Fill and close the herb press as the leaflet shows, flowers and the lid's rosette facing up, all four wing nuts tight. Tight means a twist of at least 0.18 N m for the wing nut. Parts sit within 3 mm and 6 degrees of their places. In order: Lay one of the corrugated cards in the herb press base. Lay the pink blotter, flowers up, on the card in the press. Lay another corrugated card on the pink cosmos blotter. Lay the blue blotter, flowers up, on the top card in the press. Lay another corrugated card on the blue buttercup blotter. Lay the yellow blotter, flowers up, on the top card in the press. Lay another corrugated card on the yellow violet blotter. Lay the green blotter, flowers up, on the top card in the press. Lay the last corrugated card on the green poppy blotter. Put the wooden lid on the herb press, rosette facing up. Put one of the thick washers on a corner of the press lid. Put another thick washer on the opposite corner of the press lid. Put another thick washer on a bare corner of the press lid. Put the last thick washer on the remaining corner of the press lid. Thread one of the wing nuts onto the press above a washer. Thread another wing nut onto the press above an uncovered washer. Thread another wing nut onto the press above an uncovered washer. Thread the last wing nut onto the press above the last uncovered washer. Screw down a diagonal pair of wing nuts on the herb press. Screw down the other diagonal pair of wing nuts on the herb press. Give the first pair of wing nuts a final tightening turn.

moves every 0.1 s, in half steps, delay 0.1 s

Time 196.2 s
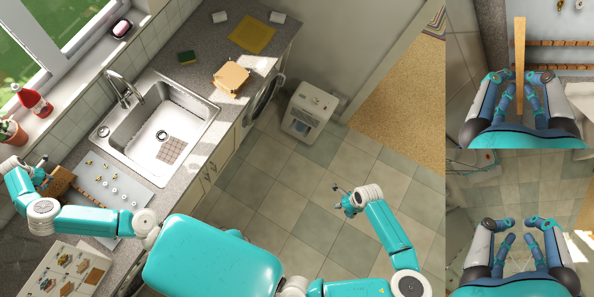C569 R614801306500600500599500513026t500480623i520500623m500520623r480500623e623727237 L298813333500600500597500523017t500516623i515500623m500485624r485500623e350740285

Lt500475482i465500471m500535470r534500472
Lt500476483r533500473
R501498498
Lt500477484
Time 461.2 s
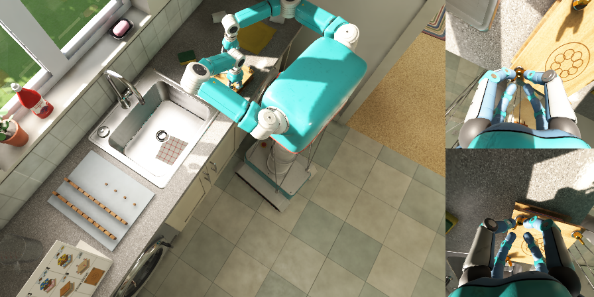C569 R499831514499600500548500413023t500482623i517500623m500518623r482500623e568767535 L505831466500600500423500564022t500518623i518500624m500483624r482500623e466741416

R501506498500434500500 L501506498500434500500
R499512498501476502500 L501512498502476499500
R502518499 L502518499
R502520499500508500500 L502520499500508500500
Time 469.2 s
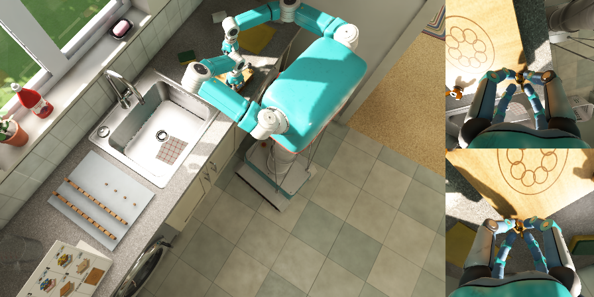C569 R499836514499600499417500556022t500482623i518500623m500518623r482500623e569773535 L505836466501600500598500478022t500517623i518500623m500483623r482500623e467743418

R502496499498614501500 L502498499499614502500
R502498499498612501500 L500496500500612500500e498506499
R501496498498614501500 L499496498500614500500r502500499
R501496498498614501500m500499500e500502500 L500498500500612500500
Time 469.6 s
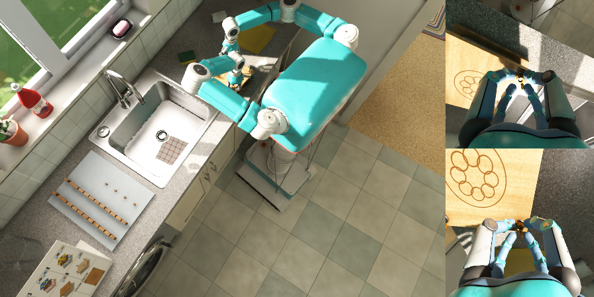C569 R499835514499600500487500599022t500482623i518500623m500518623r482500623e569774535 L505835466500600499548499412022t500517623i517500623m500483623r482500623e467744418

R502498499498614501500 L502498499500614500500i501500500
R502496499498612501500t500501500 L502496499501614502500i501500500e500500500
R502496499498606501500 L502496499501606502500r501500500
R502498499500566500500 L502498499500566500500
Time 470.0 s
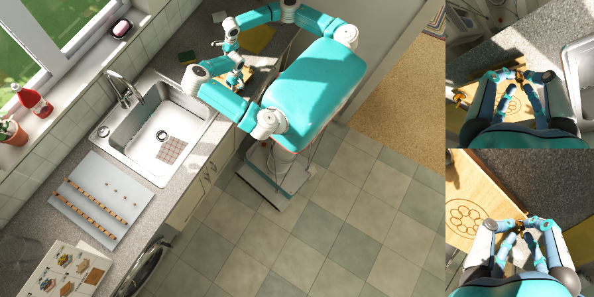C569 R499835514499600500566501575022t500482623i518500623m500518623r482500623e569775535 L505836466500600500466500406022t500517623i518500623m500483623r482500623e466745417

R502498499499524498500 L502498499500524500500
Rt500502500 Li499500500
hold
hold
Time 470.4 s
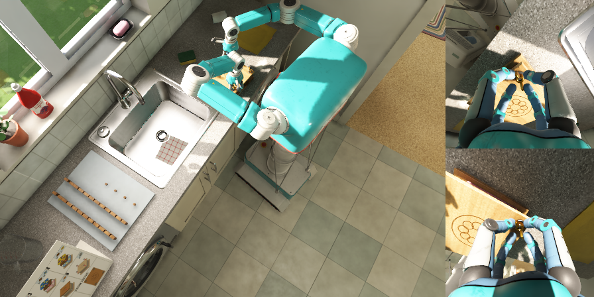C569 R499835514499600499579501561022t500482623i518500623m500517623r482500623e569776535 L505836466500600500448500414022t500517623i518500623m500483623r483500623e466745417

hold
R499480498 L502480499
R501464498501492502500t500501500 L504464499500492500500
R502470499502454501500 L504470499500454500500
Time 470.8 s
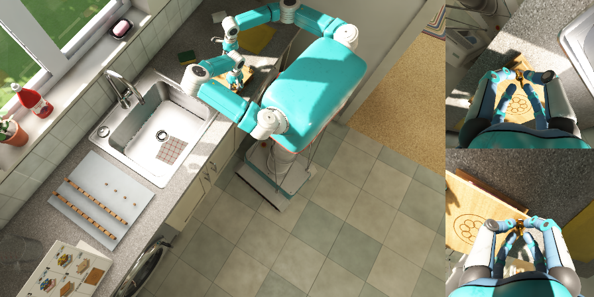C569 R499833514499600500579501562021t500483623i518500623m500517623r482500623e569775534 L505833466500600500449500414022t500517623i518500623m500483623r483500623e466745417

R504490499502412499500t500499500m500501500e499486502 L501490498500412500500r499500500e505486503
R502498499502390499500e498488501 L500498500500390500500r499500500e505488505
R500496500502386499500 L500498500500386500500
R501498498502386499500 L502498499502386499500
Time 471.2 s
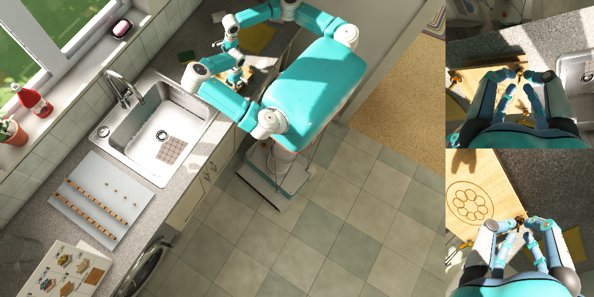C569 R499831514499600500526500597021t500483623i518500623m500518623r482500623e569772535 L505831466500600499511499401022t500517623i518500623m500483623r482500623e467741417

R501498498502386501500 L503498497502386499500e504488501
R501498498502388501500 L501496498499388498500
R502496499502388499500 L502496499499388498500
R502496499500388500500e498492501 L502498499502386499500e507486504
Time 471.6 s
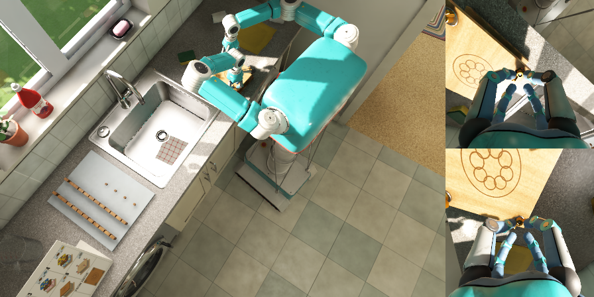C569 R499831514498600500445499583022t500483623i518500623m500518623r482500623e569772535 L505831466500600499582499443022t500517623i518500623m500483623r482500623e467739417

R501496498500386500500 L501498498504386501500
R502496499500386500500 L501496498504388499500
R502498499500388500500 L501496498503388497500
R499498498502388501500 L501498498499388498500e508488506
